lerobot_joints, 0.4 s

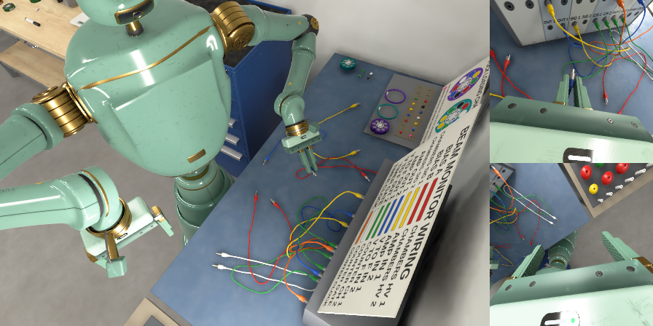R joints 120 48 -100 109 -109 115 -159, 419 -223 406, 0 0 -100, 0 -100 0, 110. L joints -16 65 -25 136 18 -59 -104, 349 287 124, 69 -11 -71, -15 -99 1, 11. Torso joints 429. Base. Camera 749 -115 993, -52 23 -82, 55 83 -11
{"right_j1.pos": 119.7, "right_j2.pos": 48.4, "right_j3.pos": -100.3, "right_j4.pos": 108.6, "right_j5.pos": -108.6, "right_j6.pos": 114.8, "right_j7.pos": -158.7, "right_grip.pos": 100, "left_j1.pos": -16.3, "left_j2.pos": 64.9, "left_j3.pos": -25.0, "left_j4.pos": 136.0, "left_j5.pos": 17.9, "left_j6.pos": -59.4, "left_j7.pos": -103.7, "left_grip.pos": 10, "t1.pos": 428.8, "forward.pos": 0.0, "left.pos": 0.0, "turn_left.pos": 0.0}

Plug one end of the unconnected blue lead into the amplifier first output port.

{"right_j1.pos": 119.7, "right_j2.pos": 48.4, "right_j3.pos": -100.3, "right_j4.pos": 108.6, "right_j5.pos": -108.5, "right_j6.pos": 114.7, "right_j7.pos": -158.7, "right_grip.pos": 100, "left_j1.pos": -3.5, "left_j2.pos": 49.9, "left_j3.pos": -25.4, "left_j4.pos": 132.9, "left_j5.pos": 29.3, "left_j6.pos": -86.1, "left_j7.pos": -95.9, "left_grip.pos": 0, "t1.pos": 428.7, "forward.pos": 0.1, "left.pos": 0.0, "turn_left.pos": 0.0}
